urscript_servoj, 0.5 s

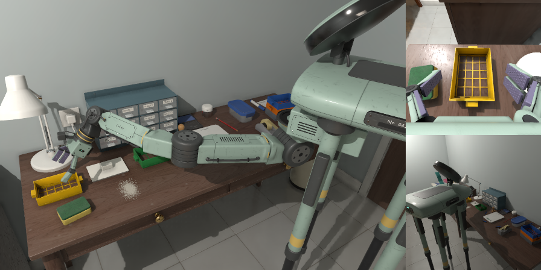R joints -53 95 93 53 124 74 -71, 895 460 89, 27 62 -73, 91 -41 0, 120. Torso joints 572. Base. Camera 22 849 770, 47 -71 -53, -82 -57 3
servoj([-0.9314, 1.6626, 1.6265, 0.9196, 2.1635, 1.2935, -1.2342])
rq_move(0)
set_torso([0.572])
set_base([0.000, 0.000, 0.0000])

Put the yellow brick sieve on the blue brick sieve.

servoj([-0.9251, 1.6580, 1.6280, 0.9011, 2.1673, 1.2761, -1.2229])
